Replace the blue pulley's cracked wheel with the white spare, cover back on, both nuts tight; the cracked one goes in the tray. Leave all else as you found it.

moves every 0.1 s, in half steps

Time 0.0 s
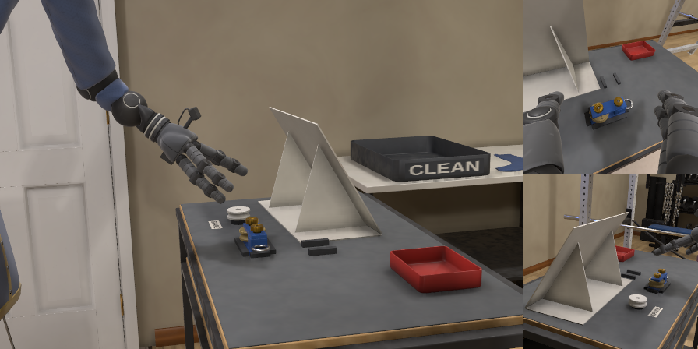C511 R486567605580558488482505402152t500408677i515590678m485590678e411438543

R498498501t500501500i500499500m500499500
R503500497501502502500t500509500i500491500m500491500
R508506491505504503500t500512500i500488500m500488500
R514512486512508506500t500511500i500489500m500489500
R518514481519512511500t500509499i500490499m500490499
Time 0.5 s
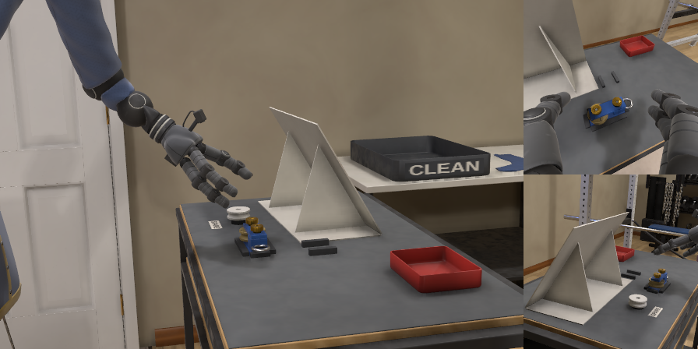C511 R488569603578562489477511403134t500421677i515578679m485578679e414439539

R517514483522518515500t500507500i500489500m500489500
R514510486527522517500t500506500i500489500m500489500
R511506491528524519500t500506500i500489500m500489500
R506502495528526519500t500507500i500489500m500489500
R503500497525526518500t500507500i500489500m500489500e523518448
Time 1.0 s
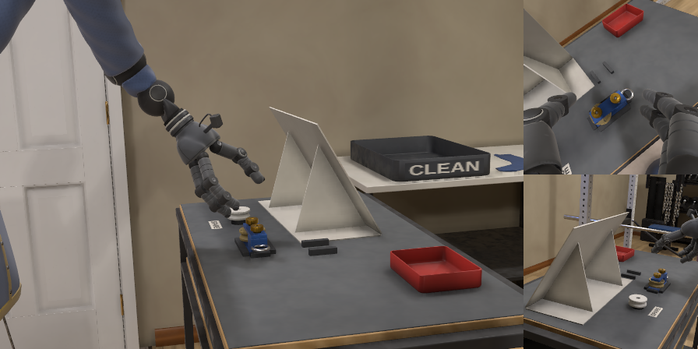C511 R492572599564576491454528416107t500431677i515561678m485561678e423444522

R503500497523526520500t500508500i500489500m500489500
R506498498523528520500t500508500i500496500m500496500
R506500498523530520500t500509500i500495500m500495500
R505500496522532521500t500509500i500496500m500496500
R503500497519532521500t500504500i500500499m500500499e525524464
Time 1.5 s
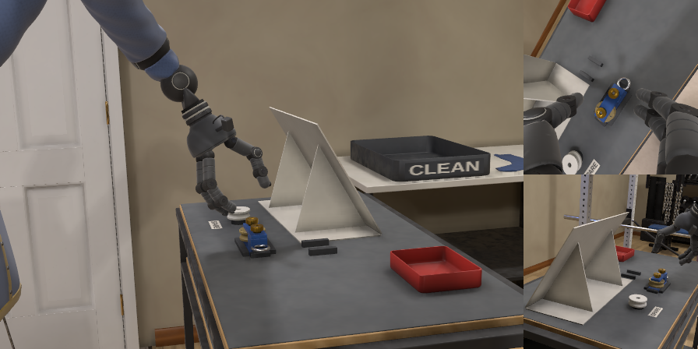C511 R493573598546588493427533440086t500443677i515552678m485552678e429449510

R504500499518530519500t500509499i500491499m500491499
R504500499518532519500t500501500i500499500m500499500
R505502496516534520500t500503499i500497500m500497500
R506502498515534522500t500501500i500503500m500503500
R506500498512532521500t500501500i500502500m500502500e526526484
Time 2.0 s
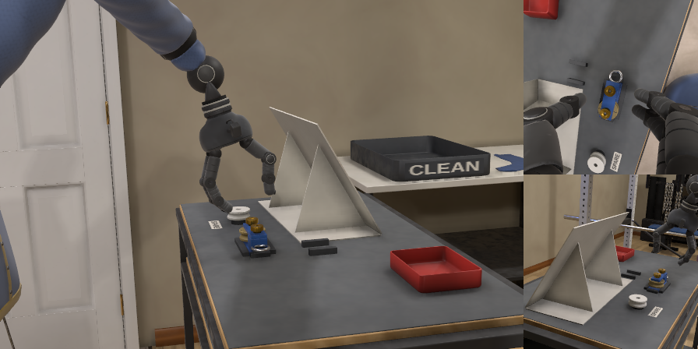C511 R494574597526596496407524471079t500448676i515549678m485549678e436457503

R505500496510534522500
R503500497509534521500
R506502498509534521500
R506502498506532521500
R503502497504530517500
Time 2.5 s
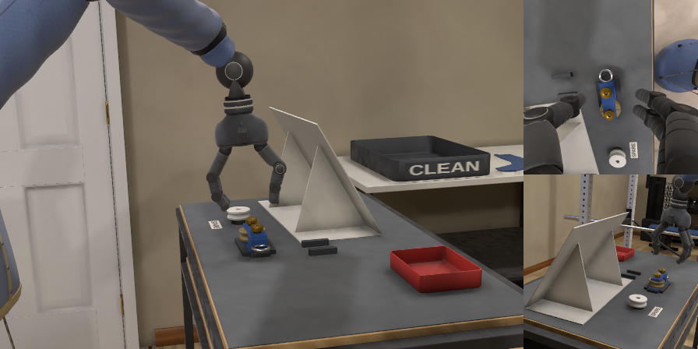C511 R496575595506600499400506503080t500448677i515550678m485550678e443464499

R503500500503522513500
R500498500502514509500
R500498500499508506500e504504505
R498498501
hold
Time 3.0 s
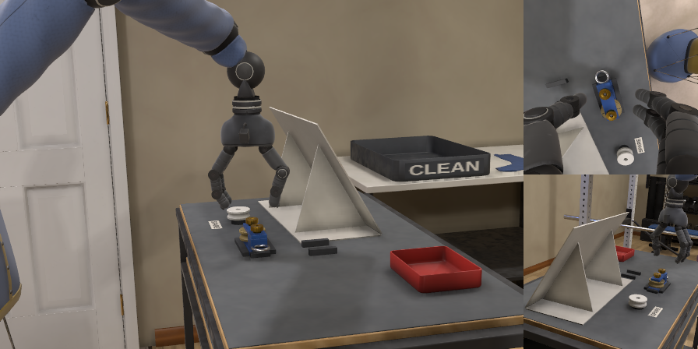C511 R496575595500600500401500513080t500448677i515550678m485550678e445466500

hold
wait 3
R497496503
hold
R498496504
hold
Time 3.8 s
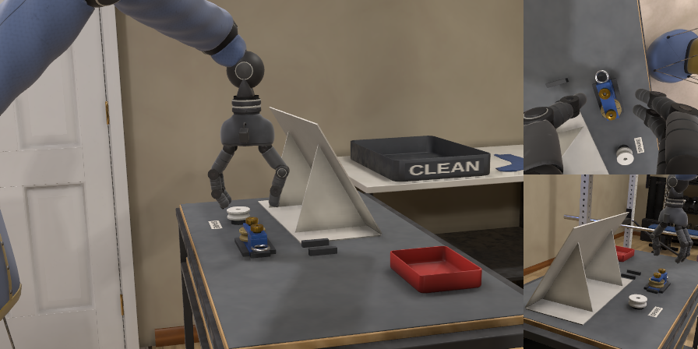C511 R496575595500600500401500513080t500448677i515550678m485550678e445466500

R497498503
R497500503500502500500t500505500i500495500m500495500
R501504504500510500500t500512500i500488500m500488500
R504512505500518500500t500512500i500488500m500488500
R507518505500532500500t500512500i500488500m500488500
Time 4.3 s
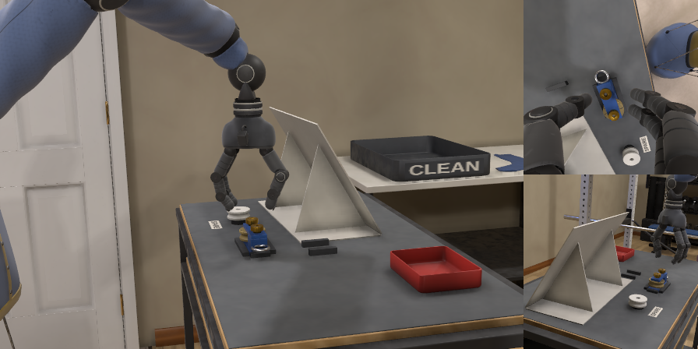C511 R497577596500600500403500523059t500458677i515540678m485540678e446468500

R507518505499546498500t500512500i500488500m500488500
R505514506499558498500t500512500i500488500m500488500e506506508
R502510506500566500500t500501500i500499500m500499500e498496510
R499506506500568500500t500512497i500491498m500491498e507508502
R503506503499568498500t500504500i500496500m500496500
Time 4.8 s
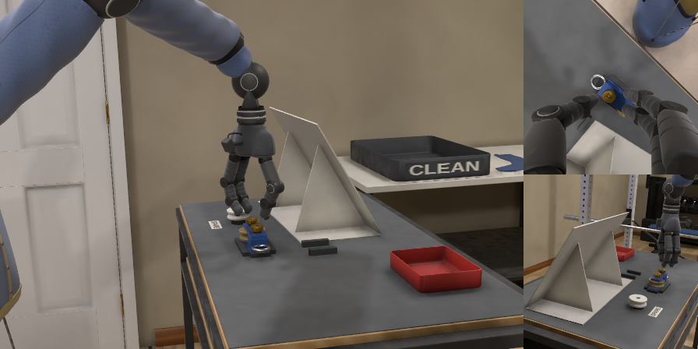C511 R498581597500600500432500573034t500472676i515529677m485529677e448470501

R503504503499568498500t500513497i500490498m500490498e516520497
R501506504500568500500t500525490i500480494m500480494e501500504
R501504504500568500500t500504499i500497499m500497499
R499502506499568498500t500492503i500505502m500505502e512514498
R501504502499560498500
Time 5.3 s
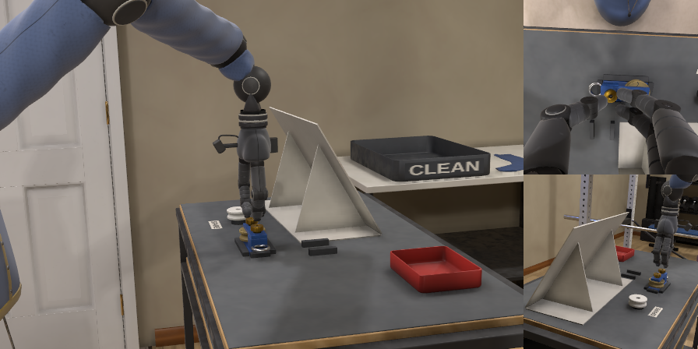C511 R499583597500600500489500599019t500479675i515521676m485521676e450473501

R500502503500550500500e501502502
R500502503500536500500i500502501m500502501e491486508
R498498504500522500500
R498498501500510500500
hold
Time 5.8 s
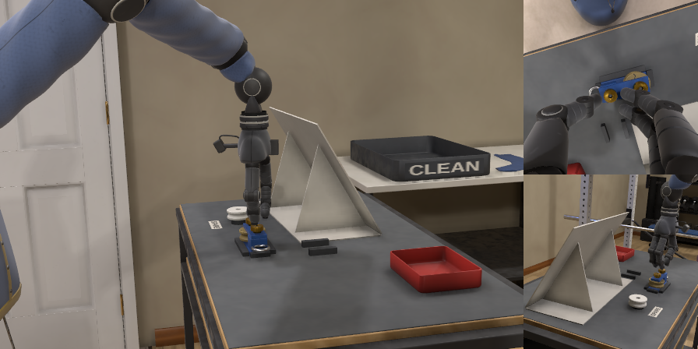C511 R500583597500600500513500599029t500474676i515525678m485525678e450472502

hold
hold
hold
R495498504
R495500504
R497504503
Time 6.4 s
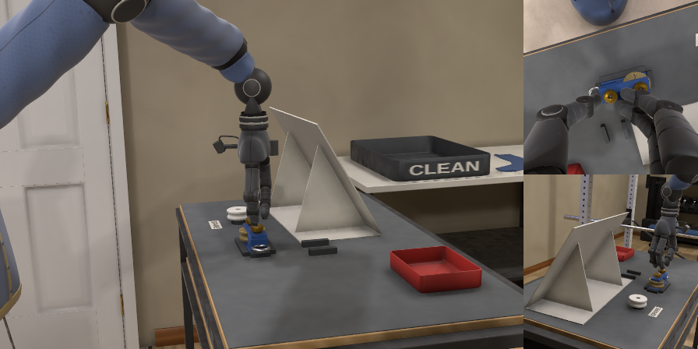C511 R499584597500600500513500599029t500474676i515525678m485525678e450472502

R498506501
R498508501
R497508503
R497506503
R497506503
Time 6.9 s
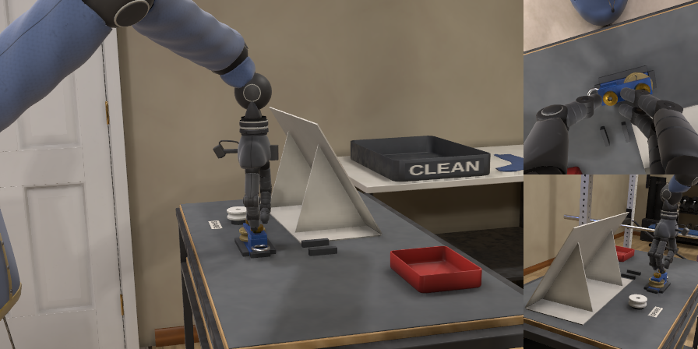C511 R499586597500600500513500599029t500474676i515525678m485525678e451473502

R498508501
R498508501
R497508503e503504503
R497508503
R497506503
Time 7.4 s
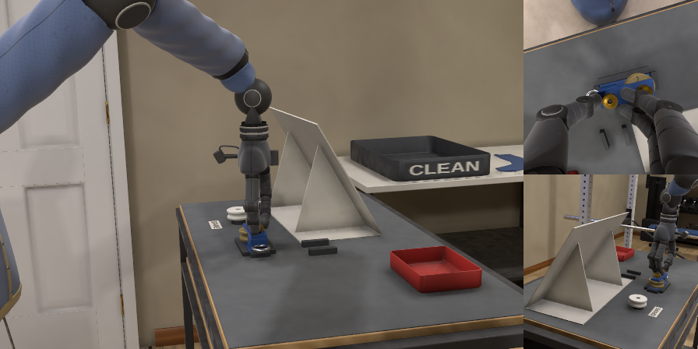C511 R499589598500600500513500599029t500474676i515525678m485525678e451474502

R498506501
R498506501
R498498501
Rt500499500
hold
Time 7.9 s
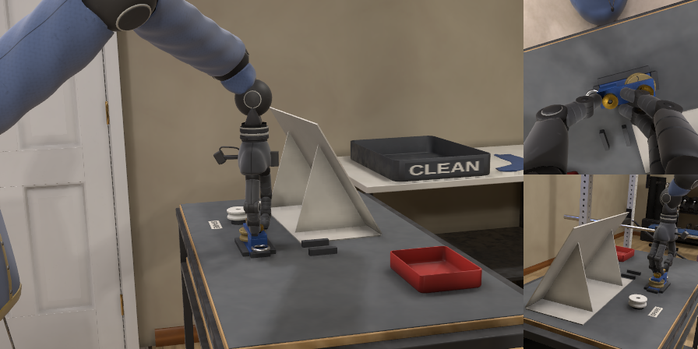C511 R499589597500600500513500599029t500473676i515525678m485525678e452475502

hold
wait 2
Rt500504500i500495500m500495500
hold
R498496501t500504500i500495500
Rt500499500i500495500m500495500
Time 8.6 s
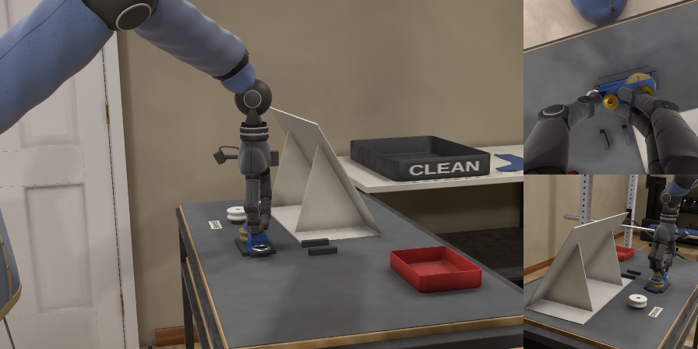C511 R499589597500600500513500599022t500475677i515520678m485521678e452474502

R497496503499498498500i500495500m500495500
Ri500495500m500495500
R498498501500496500500i500495500m500499500
R498498501500494500500i500495500m500501500
R498496501500490500500t500502499i500498499m500498499
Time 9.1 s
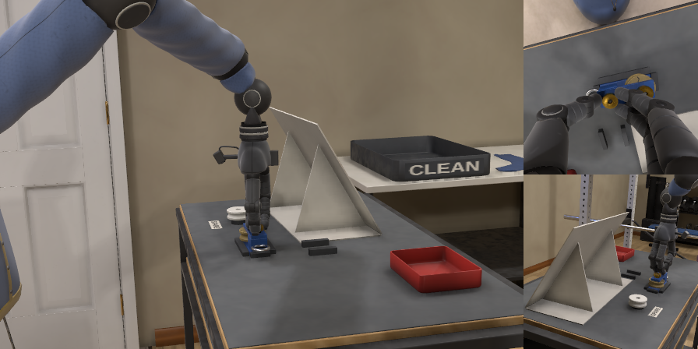C511 R499589598500600500508500600020t500474677i515515679m485518678e451474502

R498496501500478500500t500507498i500495498m500494498
R500498500500448500500t500509497i500493497m500492497
R498498501500420500500i500493497e484478513
R498496501500404500500t500508498i500493497m500493498
R498496501500400500500t500509497i500492497m500492498e480472516
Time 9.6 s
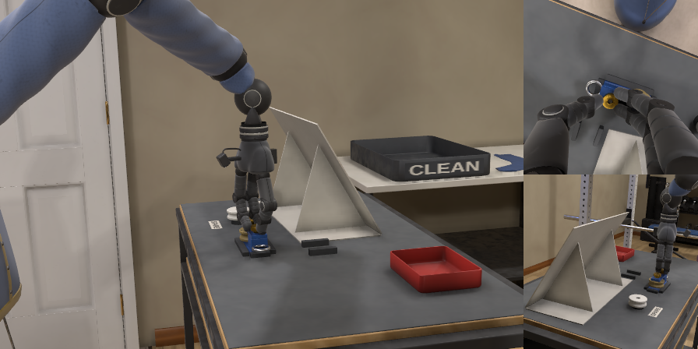C511 R499589597500600500447500585016t500476676i515514678m485516678e448469504

R498496501500398500500t500511496i500491496m500491497
R498496501500400500500e479472519
R500496503501400502500i500492497
R498496504501398502500e476472522
R497496503502398499500
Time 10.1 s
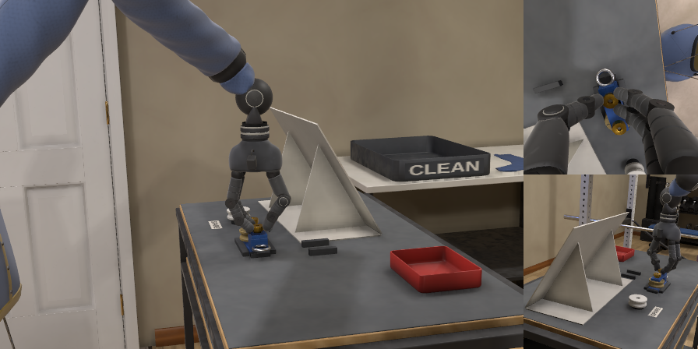C511 R500589597500600500400500505016t500477676i515514678m485516678e442461510

R497496503502398499500e474470526
R498496501500400500500
R497496503500400500500
R497496503500400500500e477476529
R497496503501400502500
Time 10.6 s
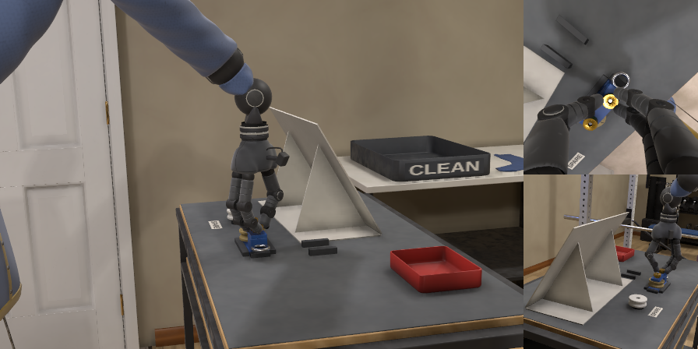C511 R500589597500600499438500421016t500477676i515514678m485516678e434453517

R497496503501398502500e473476534
R498496501502396499500
R498496501502394499500
R498496501501394502500e473480540
R498498501501394502500
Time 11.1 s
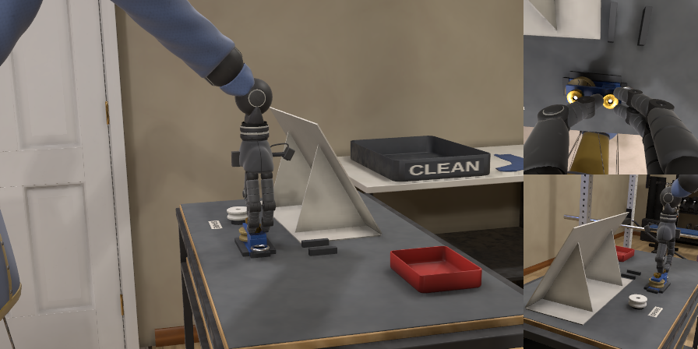C511 R500589598499600500532500405016t500477676i515514678m485516678e426446527

R498496501500394500500
R497496500500396500500
R497496500500400500500e484492528
R497496500501408502500e496498511
R497498500501442502500
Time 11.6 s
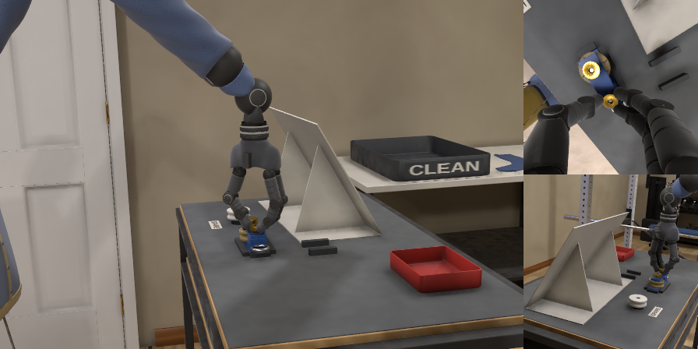C511 R500589598500600500594500467016t500476676i515514678m485516678e420442536

hold
R497496500
hold
Rt500508498i500494498m500493498
Rt500503499i500498499m500498499e512508490
R498498501499504498500t500499500i500501500m500501500e518510481
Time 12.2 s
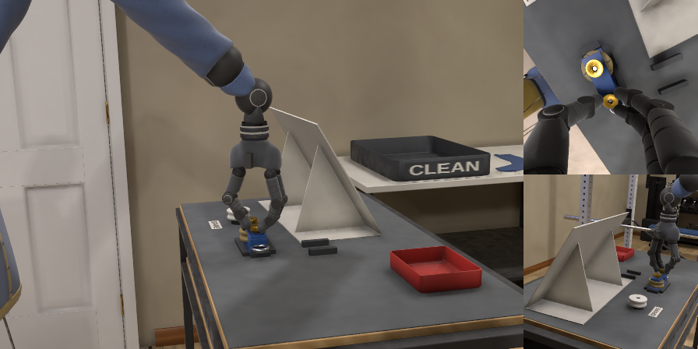C511 R499589598500600500595500470016t500476676i515514678m485516678e420442535

R498498501500516500500t500498500i500502500m500502500e517510483
R497498500500532500500t500497500i500503500m500503500
R497498503499562498500t500497500i500503500m500503500
R497498503499588498500
R498498501500602500500t500501500i500502500
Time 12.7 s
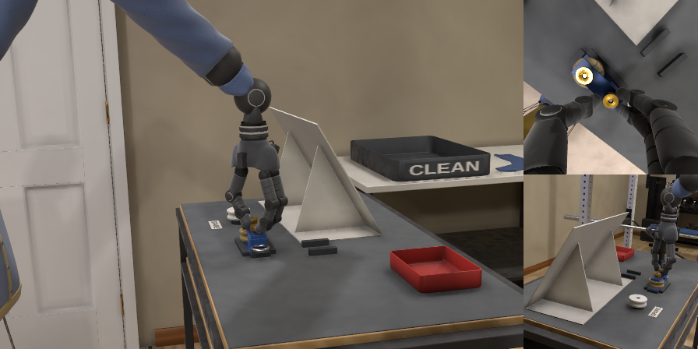C511 R499588597500600500573500432024t500472676i515518678m485520678e425445528

R498498501500602500500t500504500i500501500
R498498501499602498500m500501500
R498498504497604500500t500502500i500505500m500504500e533528474
R498498504498604501500
R498498504500602500500
